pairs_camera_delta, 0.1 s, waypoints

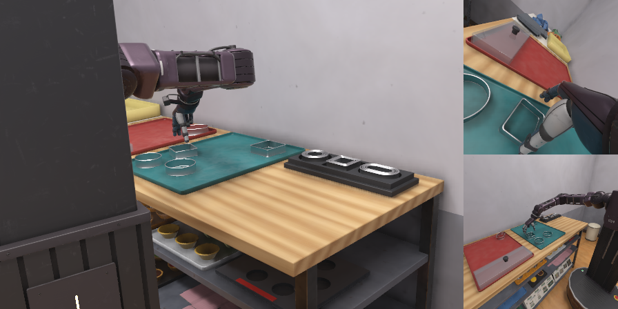R -152 -57 1472, 5 95 29, -41 -25 88, 81, tips 13 -8 104, 20 87 105, 5 87 105, -8 34 56, -17 33 50. Base. Camera 428, -5 -96 -29

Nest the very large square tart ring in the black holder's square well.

position x=+1 y=+5 z=+1 rotation rx=+0.0 ry=+0.3 rz=-0.1 thumb thumb_x=+0 thumb_y=+0 thumb_z=+0 index index_x=+0 index_y=-1 index_z=+0 middle middle_x=+0 middle_y=+1 middle_z=+0 ring ring_x=+0 ring_y=+0 ring_z=+0 little little_x=-1 little_y=+1 little_z=-1 | base forward=+0 left=+0 turn_left=+0.0
